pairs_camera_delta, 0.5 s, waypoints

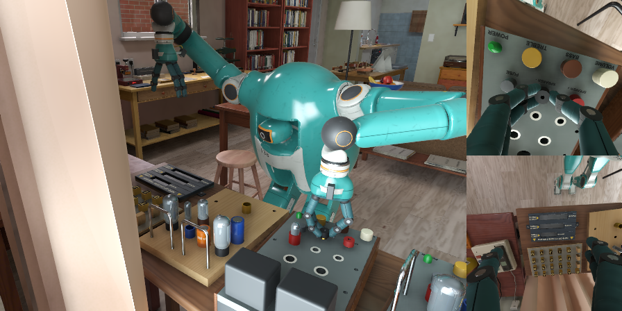R -220 -218 1114, -1 93 36, 75 24 -61, 126, tips 0 -75 146, 12 74 147, -12 74 147. L 216 173 777, -1 93 36, 93 14 -33, 11, tips 0 14 145, 12 -13 146, -12 -15 146. Base. Camera 520, 1 -93 -36

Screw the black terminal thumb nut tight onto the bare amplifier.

R: position x=+0 y=+0 z=+0 rotation rx=+0.0 ry=+0.0 rz=+0.1 | L: position x=+0 y=+1 z=-2 rotation rx=-0.5 ry=+48.2 rz=+18.0 grip=-11 thumb thumb_x=+0 thumb_y=-32 thumb_z=-20 index index_x=+0 index_y=+25 index_z=-13 middle middle_x=+0 middle_y=+24 middle_z=-12 | base forward=+0 left=+0 turn_left=+0.0
